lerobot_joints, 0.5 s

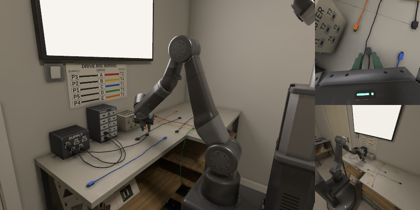R joints -3 33 102 -44 41 99, 554 -125 49, 22 -44 -87, -90 -44 -1, 29. Torso joints 330. Base. Camera -85 652 459, 56 -79 -25, -81 -59 2
{"j1.pos": -2.7, "j2.pos": 32.5, "j3.pos": 102.2, "j4.pos": -43.8, "j5.pos": 40.9, "j6.pos": 99.2, "grip.pos": 26, "t1.pos": 330.5, "forward.pos": 0.0, "left.pos": 0.0, "turn_left.pos": 0.0}

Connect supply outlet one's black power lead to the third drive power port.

{"j1.pos": -1.6, "j2.pos": 33.8, "j3.pos": 102.1, "j4.pos": -44.7, "j5.pos": 40.2, "j6.pos": 100.4, "grip.pos": 26, "t1.pos": 330.5, "forward.pos": 0.1, "left.pos": -0.1, "turn_left.pos": 0.0}
